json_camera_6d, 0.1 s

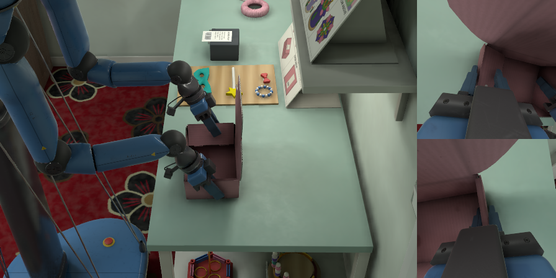R 29 156 1710, 57 64 51, 0 62 -78, 15. L 22 -34 1851, 49 73 47, 3 53 -85, 40. Base. Camera 1279, -3 -75 -66
{"right": {"position": [0.029, 0.156, 1.710], "rotation": [0.822, -0.446, -0.353, 0.000, 0.621, -0.784], "gripper": 0.015}, "left": {"position": [0.022, -0.034, 1.851], "rotation": [0.872, -0.428, -0.235, 0.030, 0.528, -0.849], "gripper": 0.040}, "base": [0.000, 0.000, 0.000]}

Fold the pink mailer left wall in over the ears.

{"right": {"position": [0.030, 0.159, 1.710], "rotation": [0.808, -0.473, -0.350, 0.000, 0.595, -0.804], "gripper": 0.007}, "left": {"position": [0.025, -0.021, 1.864], "rotation": [0.823, -0.444, -0.353, 0.037, 0.663, -0.748], "gripper": 0.040}, "base": [0.000, 0.000, 0.000]}
